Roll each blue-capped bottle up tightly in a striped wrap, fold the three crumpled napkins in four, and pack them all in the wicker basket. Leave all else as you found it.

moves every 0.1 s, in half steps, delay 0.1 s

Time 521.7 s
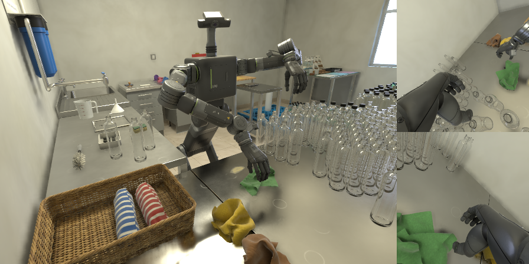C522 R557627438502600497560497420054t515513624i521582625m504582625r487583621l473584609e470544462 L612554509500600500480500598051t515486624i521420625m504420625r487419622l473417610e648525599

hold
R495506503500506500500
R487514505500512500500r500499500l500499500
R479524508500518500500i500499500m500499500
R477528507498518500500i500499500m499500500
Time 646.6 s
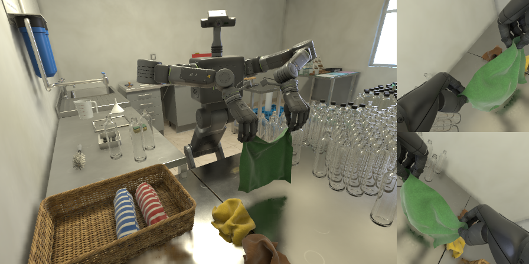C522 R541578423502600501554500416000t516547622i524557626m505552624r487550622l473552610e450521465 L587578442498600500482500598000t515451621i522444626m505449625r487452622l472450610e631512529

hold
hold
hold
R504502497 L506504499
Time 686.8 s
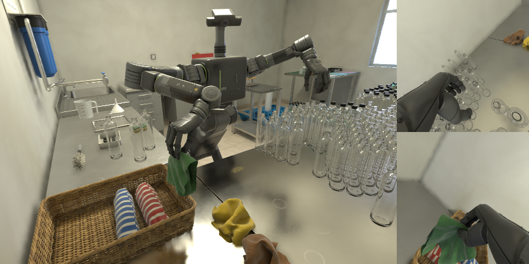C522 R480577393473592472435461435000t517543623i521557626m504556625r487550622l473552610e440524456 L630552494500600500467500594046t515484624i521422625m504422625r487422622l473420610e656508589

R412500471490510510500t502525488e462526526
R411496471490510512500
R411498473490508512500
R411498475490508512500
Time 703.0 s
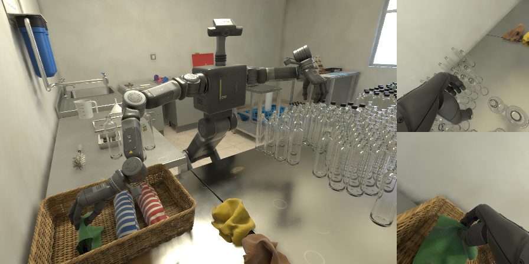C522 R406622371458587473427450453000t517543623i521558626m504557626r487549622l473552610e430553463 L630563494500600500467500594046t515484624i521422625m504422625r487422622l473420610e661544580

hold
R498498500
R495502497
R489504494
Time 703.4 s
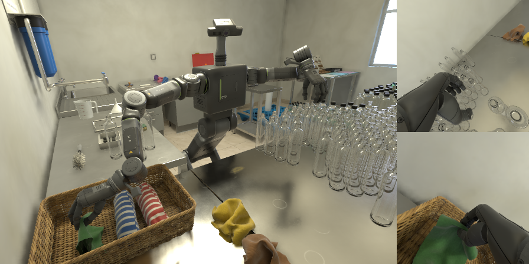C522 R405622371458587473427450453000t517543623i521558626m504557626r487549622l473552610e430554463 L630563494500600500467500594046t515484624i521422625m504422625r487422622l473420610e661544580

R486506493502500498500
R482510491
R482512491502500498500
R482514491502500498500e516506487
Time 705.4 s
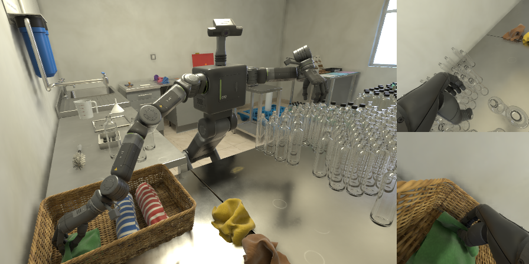C522 R393640365468593479422462450000t517543623i521558626m504557626r487549622l473552610e445567455 L630563494500600500467500594046t515484624i521422625m504422625r487422622l473420610e661544580

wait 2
R498496502498500502500t501522489i499482493r500501500
R496494501497500505500t500511496i499489496m500495498r500504500l499504500
R496494501497500505500t498497500i499499498m500501499r501507500l500504499
R496494501497500505500t498493502i499501500m500502500r500508500l500505500
R494494501495500505500t498488502i499505500m500506500r500508500l500508500
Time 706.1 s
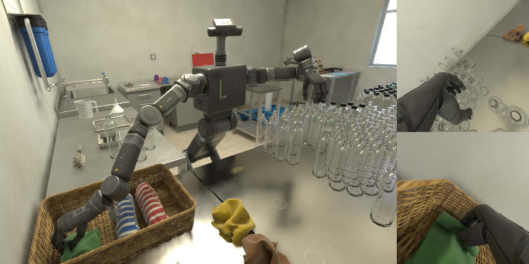C522 R392640365466592478423460451000t517542623i521557626m504557625r487553621l473555609e445568455 L630563494500600500467500594046t515484624i521422625m504422625r487422622l473420610e661544580

R494494499495500507500t498491501i500504500m500503500r500505500
R496494499497500507500t499493500i500505500m500505500r500506500l500507500
R498494500497500505500t500499500i500501500m500501500r500502500l500503500
R496494501495500505500t500496500i500505500m500505500r500505500l500506500
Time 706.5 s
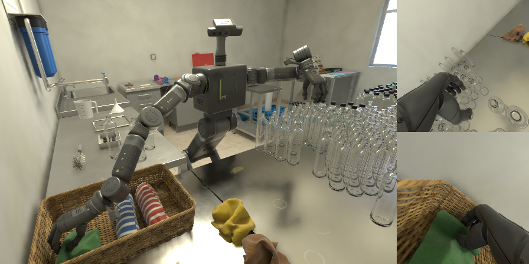C522 R391639364463590476425455452016t515531624i521562625m504562625r487562621l473563609e446569455 L630563494500600500467500594046t515484624i521422625m504422625r487422622l473420610e661544580

R494494501495500505500t500498500i500502500m500502500r500502500l500503500
R496496501497500507500t500495500i500506500m500506500r500506500l500506500
R496494501497500507500i500504500m500504500
hold
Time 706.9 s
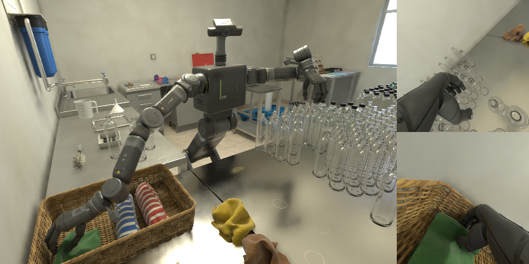C522 R390638364459587473426452453023t514528624i521566625m504566625r487566621l473569609e446570455 L630563494500600500467500594046t515484624i521422625m504422625r487422622l473420610e661544580

hold
hold
hold
hold
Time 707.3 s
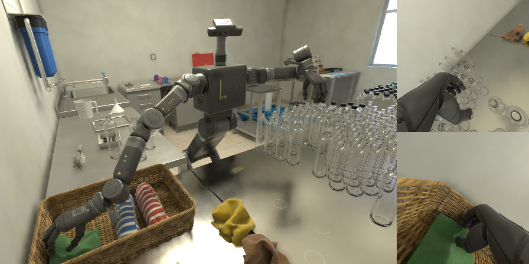C522 R389638364458587473427450453029t515525624i521569625m504569625r487570621l473571609e447571455 L630563494500600500467500594046t515484624i521422625m504422625r487422622l473420610e661544580

hold
hold
R505482503498500500500t500499500
R509466506498500502500i500501500m500501500r500501500l500501500
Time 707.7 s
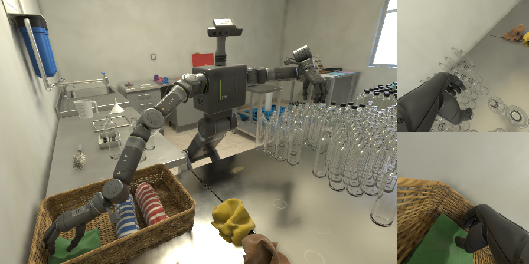C522 R389638364458587473427450453029t514525624i521569625m504569625r487570621l473571609e447571455 L630563494500600500467500594046t515484624i521422625m504422625r487422622l473420610e661544580

R517444513497500505500
R526432515497500505500t501498500i500502500m500502500r500502500l500502500
R532418516
R538414517t500497500i500502500m500502500r500502500l500502500
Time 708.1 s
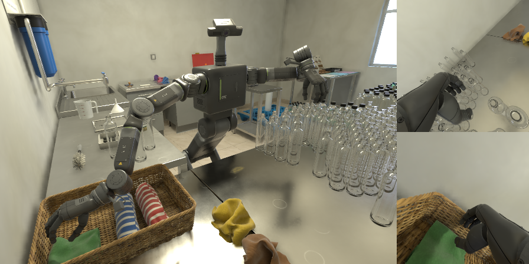C522 R393627366455585471429447454032t515524624i521571625m504571625r487571621l473573609e438560458 L630563494500600500467500594046t515484624i521422625m504422625r487422622l473420610e661544580

R542410518500498498500m500502500
R545412520502496498500t500498500i500502500m500502500r500502500l500502500
R549414521502494498500t500498500i500502500m500502500r500502500l500502500
R553418522504494497500t500498500i500502500m500502500r500502500l500502500
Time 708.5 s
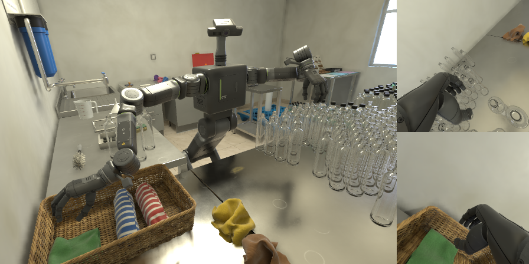C522 R401610369457585471429448453037t515521624i521573625m504573625r487573622l473575609e428551466 L630563494500600500467500594046t515484624i521422625m504422625r487422622l473420610e661544580

R562426524503492495500t500497500i500503500m500503500r500503500l500503500
R571436527505492495500i500502500m500502500r500502500
R579446527507488493500t500497500i500503500m500502500r500503500l499503500
R585450526509486492500
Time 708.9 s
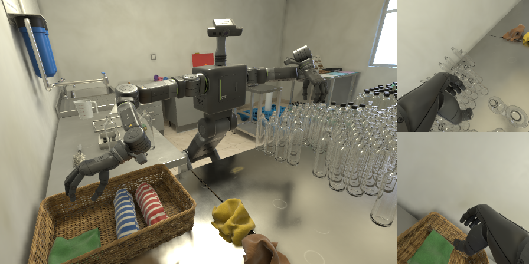C522 R414596374461587470430451448042t515518624i521576626m504576625r487576622l473578609e422547472 L630563494500600500467500594046t515484624i521422625m504422625r487422622l473420610e661544580

R585456526510482490500t500497500i500502500m500502500r500502500l500502500
R589462525512480489500m500502500
R589466525514478489500t500497500i500502500m500503500r500502500l500502500
R591468525514478489500i500502500
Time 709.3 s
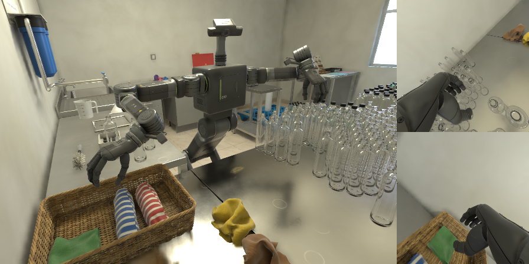C522 R431589379470591472434459437048t515516624i521578625m504578625r487578622l473581609e420546475 L630563494500600500467500594046t515484624i521422625m504422625r487422622l473420610e661544580

R593470524514476487500t500498500i500503500m500502500r500503500l500502500
R593474524514476487500t500498500m500502500l500502500
R592480522512474487500t501497500i500502500m500502500r500503500l500503500
R592484522512472489500i500502500m500502500
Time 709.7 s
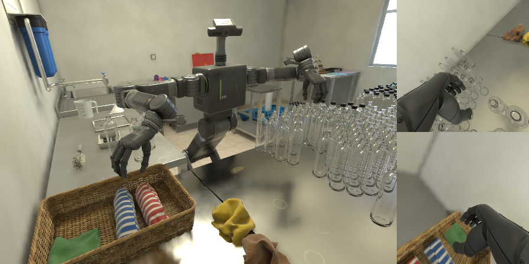C522 R450583384482596477443471423053t514513624i521581625m504581625r487581621l473583609e420545475 L630563494500600500467500594046t515484624i521422625m504422625r487422622l473420610e661544580

R592488522513472491500t500498500i500502500m500502500r500502500l500502500
R595492524513470491500t500498500i500502500m500502500r500502500
R597496523513468493500t500498500i500502500m500502500r500502500l500502500
R594498522513466493500t500498500i500502500m500502500r500502500l500502500
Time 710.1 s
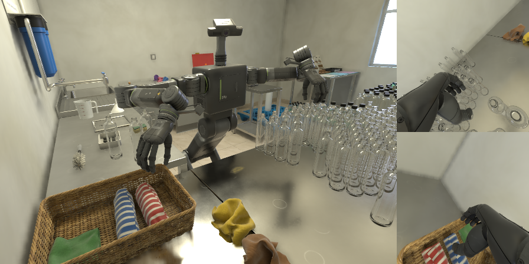C522 R469582389492598482458481411058t515510624i521583625m504583625r487584621l472586609e422545472 L630563494500600500467500594046t515484624i521422625m504422625r487422622l473420610e661544580

R590498521511466496500t500498500i500502500m500502500
R583498518511466496500t500498500i500502500m500502500r500502500l500501500e518492480 Le502500500
R579500519510464498500
R575500516510464498500t500498500i500502500m500502500r500502500l500501500
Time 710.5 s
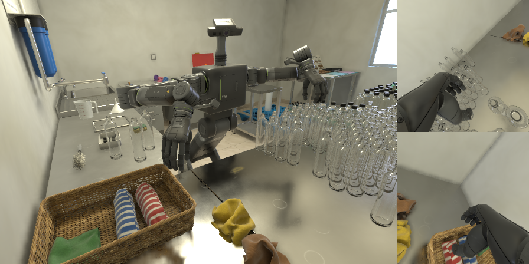C522 R486582392498599490480489403063t515508625i521585626m504586625r487586622l472589609e426545467 L630563494500600500467500594046t515484624i521422625m504422625r487422622l473420610e661544580

R573506516510464500500
R568504513510466500500t500498500i500502500m500502500r500502500l500501500
R564504514508468500500
R553504512506470501500l500501500
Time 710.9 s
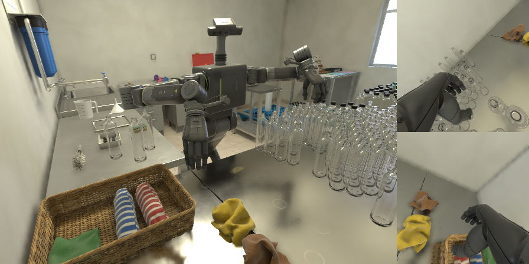C522 R501583395500600496505496400066t515506625i521588626m504588625r487588622l472589609e431545463 L630563494500600500467500594046t515484624i521422625m504422625r487422622l473420610e660544580

R543504510504476499500e514492487 Le500500498
R528502507504484499500
R515498505502492500500
R507498503500496500500
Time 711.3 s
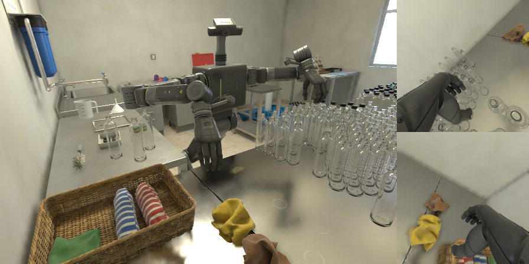C522 R508584397500600500519500402067t515506625i521588626m504588625r487589622l472590609e434544460 L630563494500600500467500594046t515484624i521422625m504422625r487422622l473420610e660544580

hold
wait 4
R498498502
hold
R498498502
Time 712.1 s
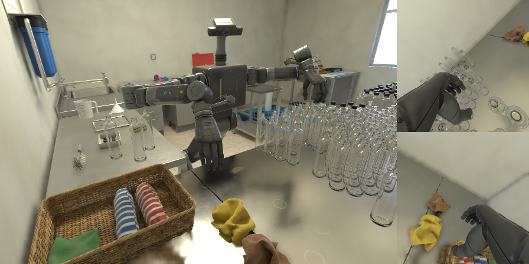C522 R509584397500600499520499402067t515506625i521588626m504588625r487589622l472590609e434544459 L630563494500600500467500594046t515484624i521422625m504422625r487422622l473420610e660544580

hold
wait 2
R500492502 L500492502e498506492
R500478502e502504500 L500478502e497510486
R500458502e505500497 L500462502e494504481
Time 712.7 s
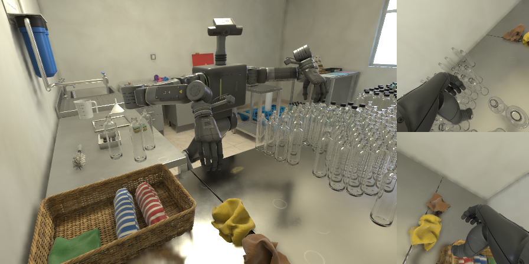C522 R508584397500600499520499402067t515506625i521588626m504588625r487589622l472590609e434543460 L630562494500600500467500594046t515484624i521422625m504422625r487422622l473420610e660545579

R500452502e506496499 L500452502e492496479
R502450502e508486498 L500452502e492490481
R502464502e508494498 L502464502e493494483
R500480502e508510498 L502482502e493508483
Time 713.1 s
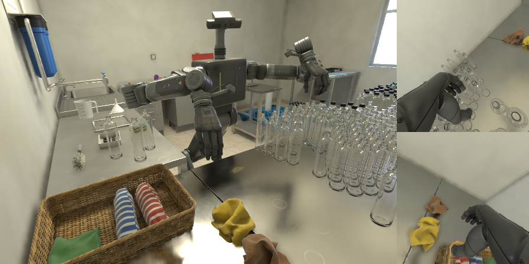C522 R508574397500600499520499402067t515506625i521588626m504588625r487589622l472590609e435542459 L630553494500600500467500594046t515484624i521422625m504422625r487422622l473420610e659544575

Re506516499 Le493514485
hold
hold
hold
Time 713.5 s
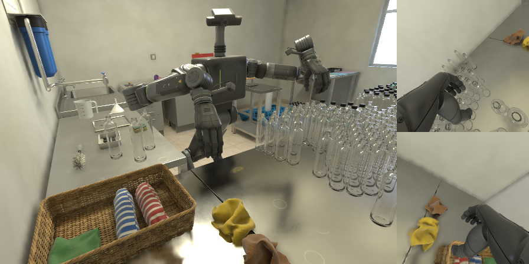C522 R508573397500600499520499402067t515506625i521588626m504588625r487589622l472590609e436544459 L630552494500600500467500594046t515484624i521422625m504422625r487422622l473420610e658546573

hold
R506502501502498500500
R516514499504494499500
R528530498505490497500e513504491
R540544496505486497500e516502489
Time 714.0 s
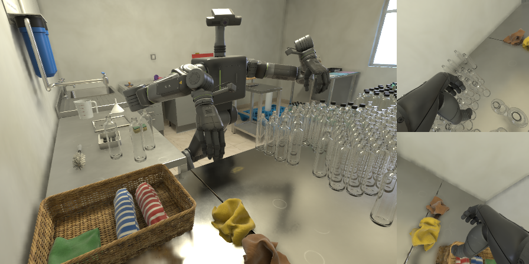C522 R510575397501600501523501403067t515506625i521588626m504588625r487589622l472590609e437545458 L630552494500600500467500594046t515484624i521422625m504422625r487422622l473420610e658546573

R550554496507484494500e525502483
R558566496509480494500e531506480
R565576497509478494500e534506479
R567582497507476494500e536502478
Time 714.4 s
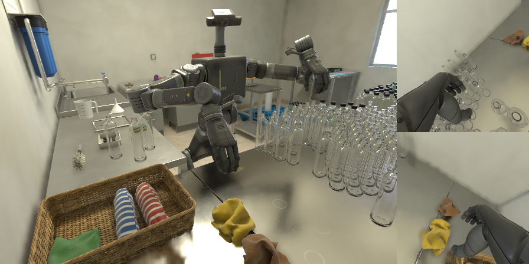C522 R521588396503600507535506406067t515506625i521588626m504588625r487589622l472590609e442546455 L630552494500600500467500594046t515484624i521422625m504422625r487422622l473420610e658546573

R565584497503476495500e540502478
R558584496501478496500e542500477
R552580494499478496500e546496476
R543574489498480498500e547494478
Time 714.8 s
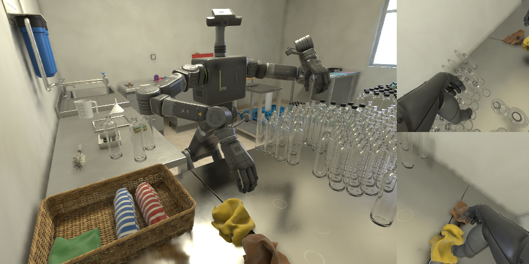C522 R533605395504599511550508413067t515506625i521588626m504588625r487589622l472590609e450546451 L630552494500600500467500594046t515484624i521422625m504422625r487422622l473420610e658546573

R532568485494482499500e543490481
R523556483490484500500e543488481
R514544479488486500500e538486484
R509534476488486500500e534488487
